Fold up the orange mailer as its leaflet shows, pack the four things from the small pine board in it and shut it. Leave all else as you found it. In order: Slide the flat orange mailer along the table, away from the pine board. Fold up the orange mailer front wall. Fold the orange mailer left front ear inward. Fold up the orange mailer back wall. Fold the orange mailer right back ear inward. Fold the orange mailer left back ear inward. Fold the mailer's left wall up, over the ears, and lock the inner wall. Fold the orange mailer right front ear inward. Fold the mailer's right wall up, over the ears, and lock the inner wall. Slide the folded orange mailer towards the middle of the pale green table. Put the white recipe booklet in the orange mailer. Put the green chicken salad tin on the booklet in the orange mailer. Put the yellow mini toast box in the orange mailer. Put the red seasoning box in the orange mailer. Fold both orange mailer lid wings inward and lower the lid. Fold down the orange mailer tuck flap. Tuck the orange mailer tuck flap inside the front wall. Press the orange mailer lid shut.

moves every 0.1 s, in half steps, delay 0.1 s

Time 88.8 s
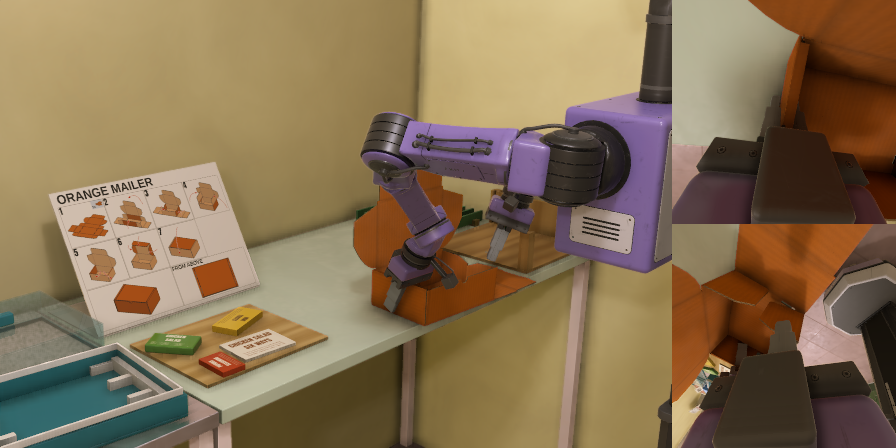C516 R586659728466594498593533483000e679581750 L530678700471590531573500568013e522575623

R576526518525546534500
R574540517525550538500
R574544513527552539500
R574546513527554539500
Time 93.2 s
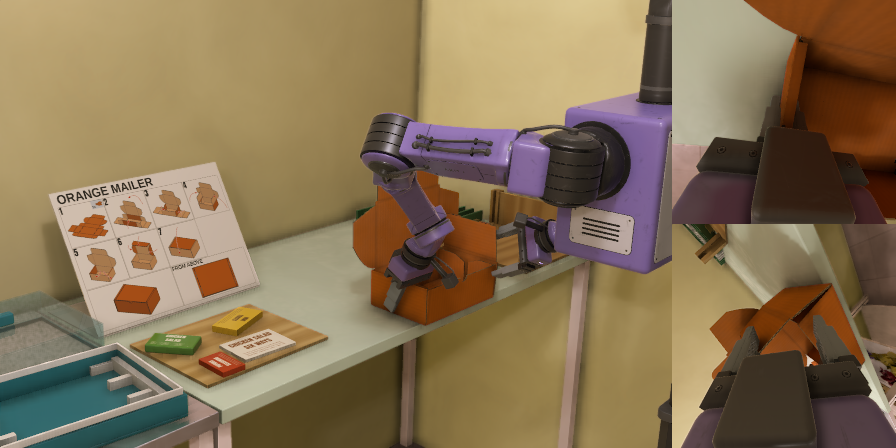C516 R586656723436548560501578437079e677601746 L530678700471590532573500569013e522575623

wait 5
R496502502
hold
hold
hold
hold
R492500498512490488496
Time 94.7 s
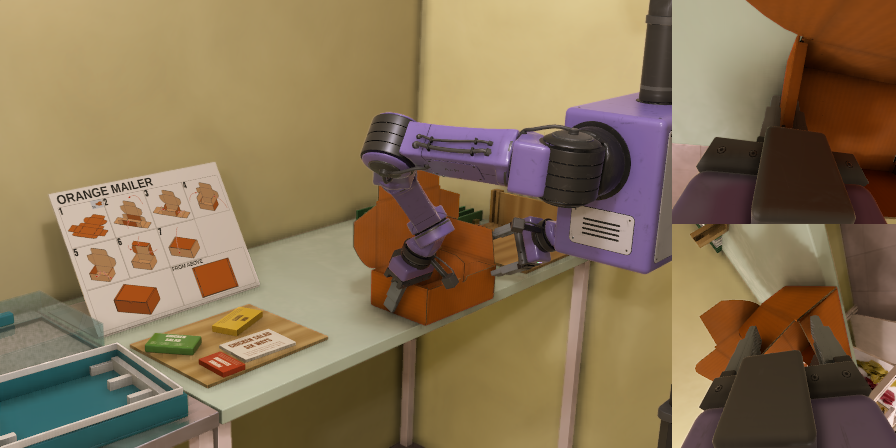C516 R584656723435549558515583447072e675600747 L530678700471590531573500569013e522575623

R478504494531462455500
R480508492525462451500
R482510490521464448496
R484514490517466444500
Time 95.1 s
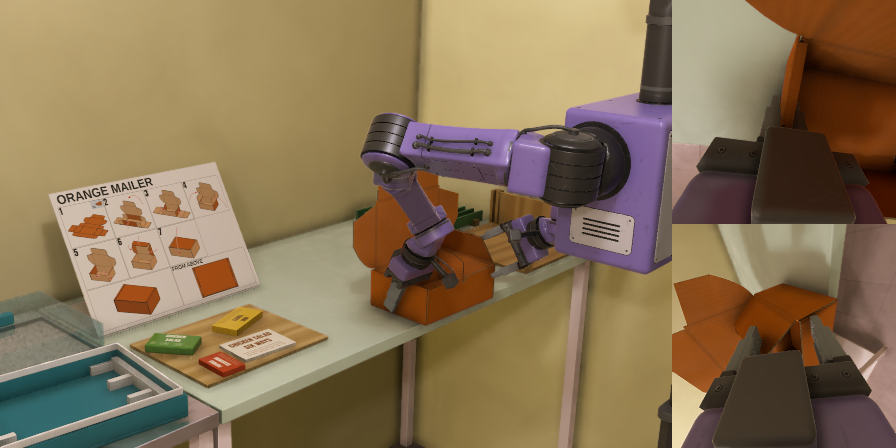C516 R582657722437555555543583466072e671597748 L530678700470590531572500569013e522575623

R486516488511468442500
R486518490507472440500
R488520490505476438497
R490522492503478436500e438474497
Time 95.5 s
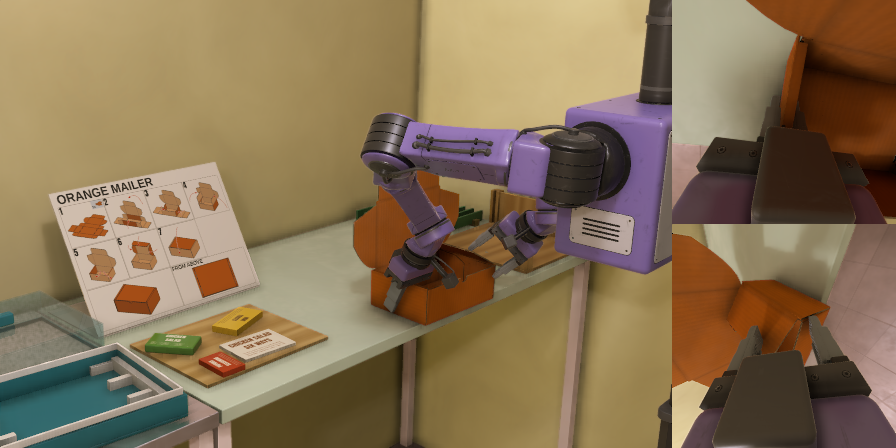C516 R580659721447569549570568480065e665592749 L530678700470590531572500569013e522575623

R492522494501478438513
R500518502503468448500
R506516510505458460518
R510512516505448470500
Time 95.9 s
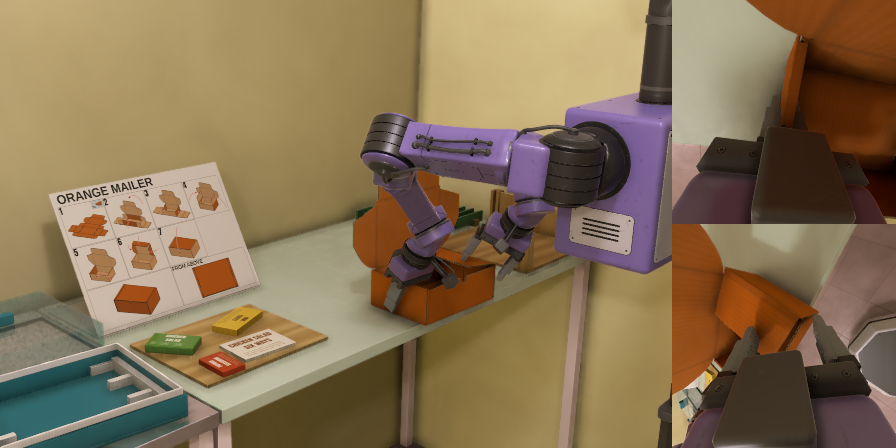C516 R579662720464582545589544492085e656588748 L530678700470590531572500569013e522575623

R508512522504442476494
R500510522502440476500
R488510522500440476491e528482505
R478510524502442476500e514482504
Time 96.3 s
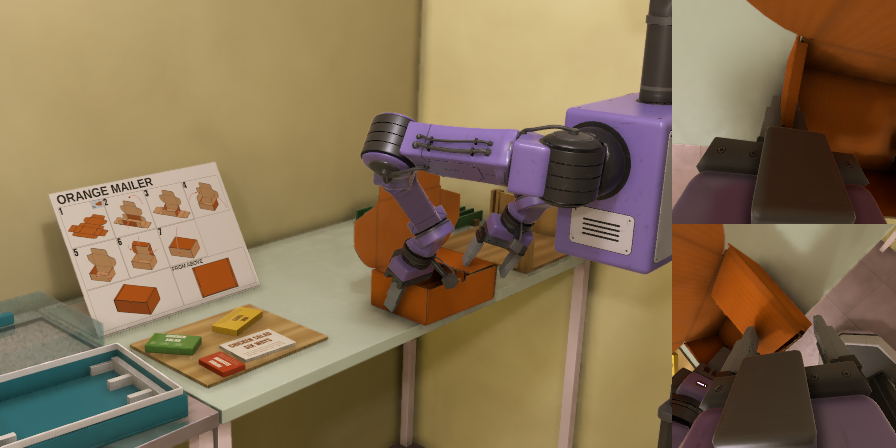C516 R580663722463585537593533516080e661584750 L530678701470590532573500569013e522575623

R469512527502442476493e498488500
R463520529508446478500
R461530533512452480494
R459536537516460484500
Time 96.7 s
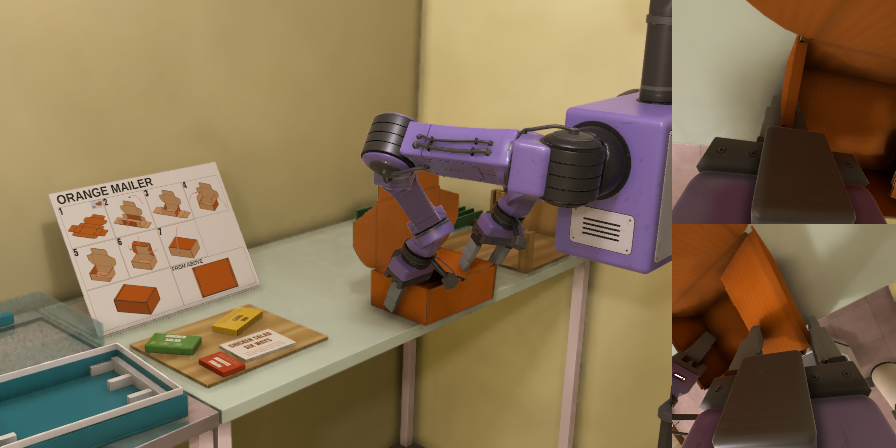C516 R576665726465590526586520547060e662582750 L530678700470590531572500569013e522575623

R459536539518466486494
R459536543520472488500
R459534545520478488493
R461534545520482488500
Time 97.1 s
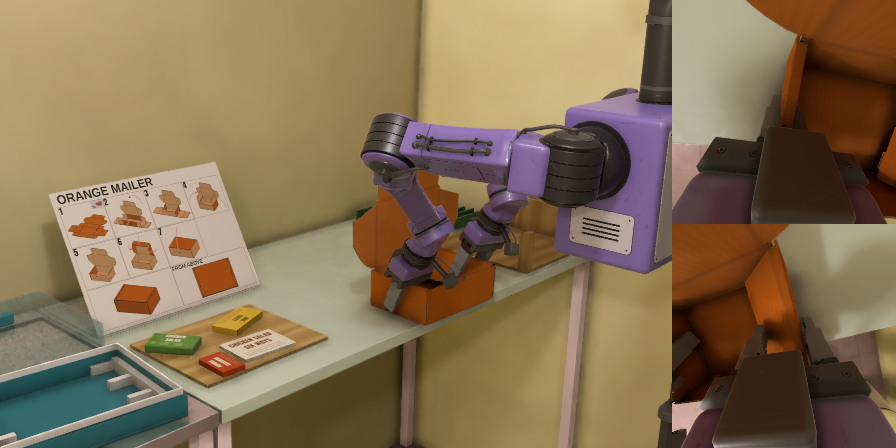C516 R570670732467590528577509563047e656582749 L530678700470590531572500569013e522575623

R463530543518486490492
R475526537514490492500
R485520526510494494491
R498516520508498494500
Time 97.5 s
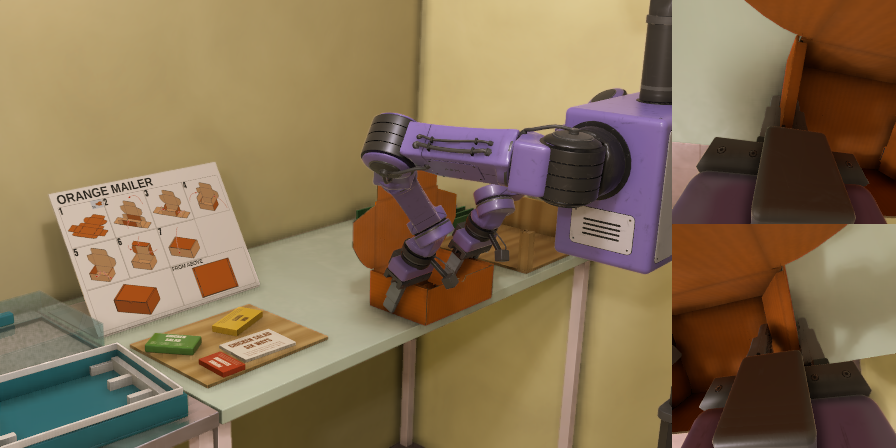C516 R566674738469589533572499569033e649582747 L529678700470590530571500570013e522575623

R504512516506500494490
R508512518506502492500
R510512520508502490490
R512512522508502490490
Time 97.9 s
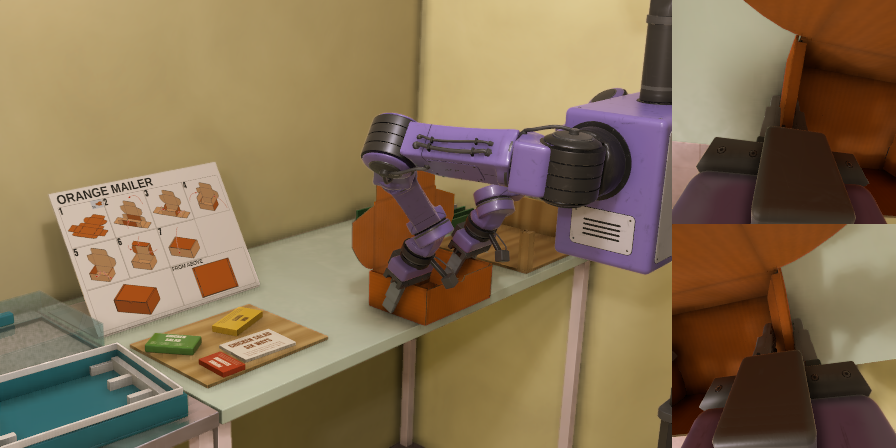C516 R566674739468589533571499571027e649582747 L529678700470590530571500570014e522575623

R514514524508504490490
R512514522508504490490
R510514518508504490490
R508514514508504490491
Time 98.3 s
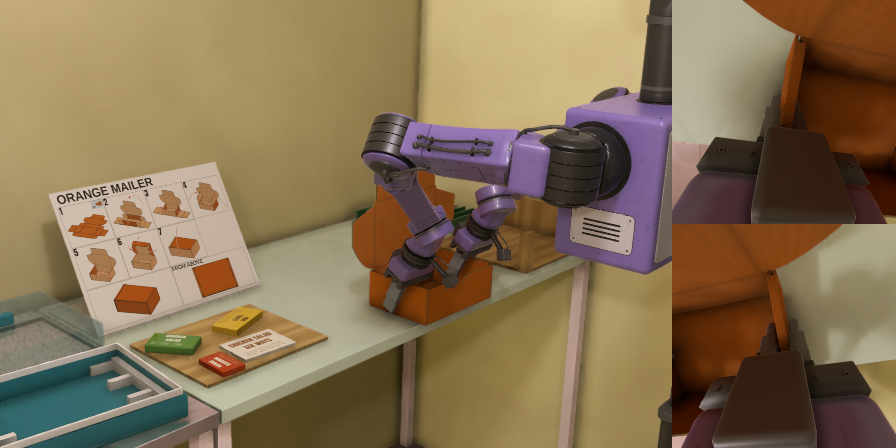C516 R567674740468589534570498571016e651581748 L530678700470590530571500570014e522575623

R506514512506504492492e490508496
R504514512506504492493
R504514512504504492493
R504514510504504494493
